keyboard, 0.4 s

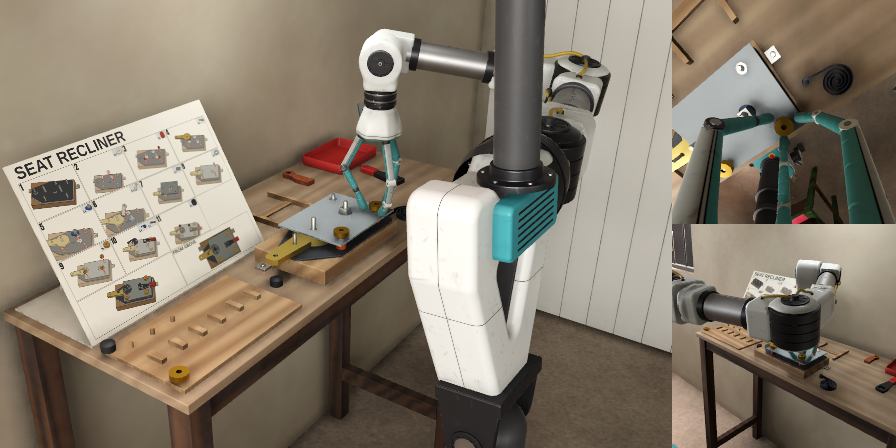R 86 640 1386, 0 100 1, 99 0 -17, 35, tips 0 -24 199, 21 12 200, -21 12 199. Base. Camera 708, 0 44 90, 100 -1 0

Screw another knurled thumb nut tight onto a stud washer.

> r1 q48 x1
